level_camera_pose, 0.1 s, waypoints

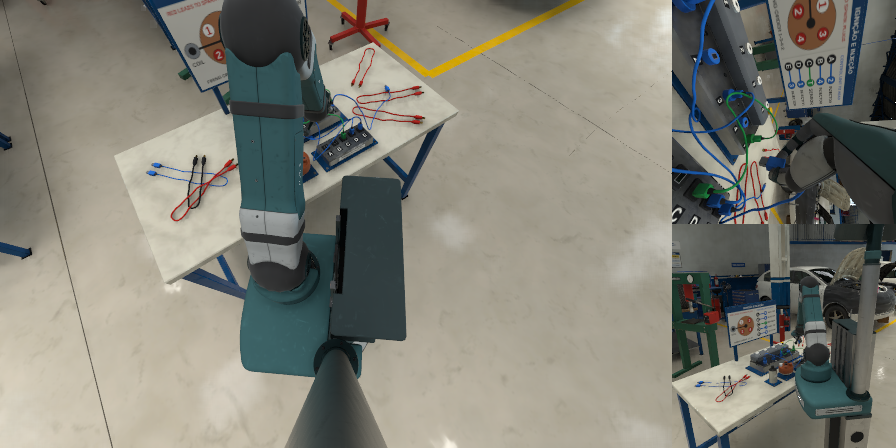R -20 594 719, 49 76 42, -47 -18 86, 4, tips 14 34 124, 16 61 125, 7 45 63. Base. Head -86 66. Camera 1602, 0 91 41, 100 0 0
R495649430549576542453482586004t500500500i500500500m500500500 B500500500 E500500

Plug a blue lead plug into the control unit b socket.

R495649430549577542453482587000t502512496i501489497 B500500501 E500497
